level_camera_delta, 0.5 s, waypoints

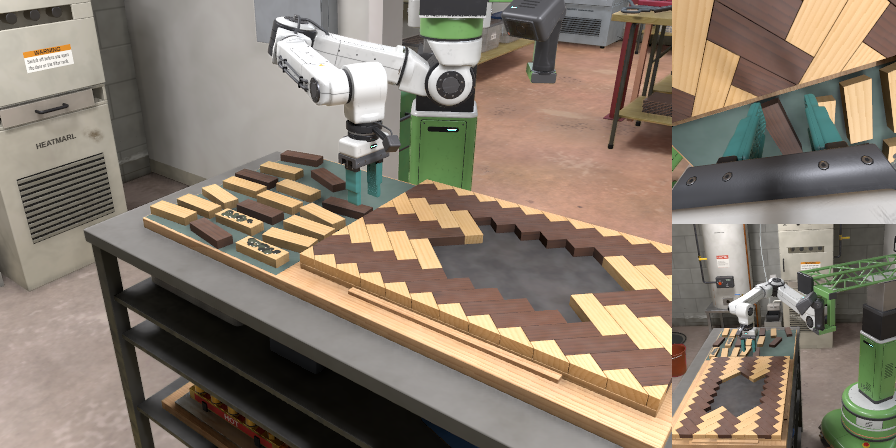R 48 525 1168, 0 100 -1, -72 0 -69, 46. Base. Camera 618, -1 45 89, 100 2 0

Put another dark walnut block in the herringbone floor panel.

R467517559500475501500 B500500500
